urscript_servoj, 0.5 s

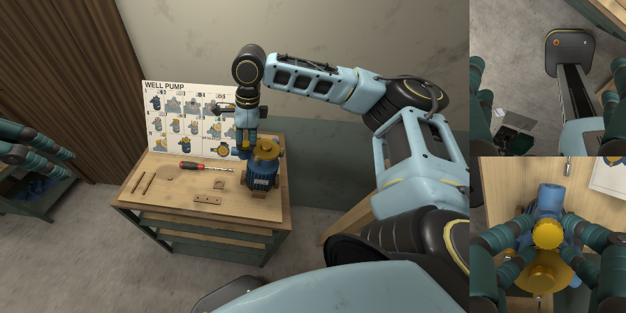R joints 98 54 -87 107 97 -97 78, 455 -215 1029, 0 0 -100, 91 -41 0, 23, tips 19 -20 131, 19 20 131, -19 20 131, -19 -20 131. L joints 152 49 -116 110 -46 101 -35, 362 196 1205, 0 0 -100, 0 -100 0, 112, tips 19 66 131, 19 -66 131, -19 -66 131, -19 66 131. Torso joints 694. Base. Head -24 49. Camera 125 -32 1392, 60 -27 -75, -41 -91 0
servoj([1.7039, 0.9411, -1.5194, 1.8691, 1.6938, -1.7006, 1.3647]) # right
rq_move(202) # right
set_thumb([0.019, -0.020, 0.131]) # right
set_index([0.019, 0.020, 0.131]) # right
set_middle([-0.019, 0.020, 0.131]) # right
set_ring([-0.019, -0.020, 0.131]) # right
servoj([2.6533, 0.8607, -2.0192, 1.9122, -0.8115, 1.7549, -0.6047]) # left
rq_move(0) # left
set_thumb([0.019, 0.066, 0.131]) # left
set_index([0.019, -0.066, 0.131]) # left
set_middle([-0.019, -0.066, 0.131]) # left
set_ring([-0.019, 0.066, 0.131]) # left
set_torso([0.694])
set_base([0.000, 0.000, 0.0000])
set_head([-0.4212, 0.8498])

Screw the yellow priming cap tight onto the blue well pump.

servoj([1.6993, 0.9407, -1.5218, 1.8700, 1.6897, -1.6956, 1.3657]) # right
rq_move(242) # right
set_thumb([0.019, -0.011, 0.131]) # right
set_index([0.019, 0.012, 0.131]) # right
set_middle([-0.019, 0.011, 0.131]) # right
set_ring([-0.019, -0.011, 0.131]) # right
set_base([0.000, 0.000, -0.0002])
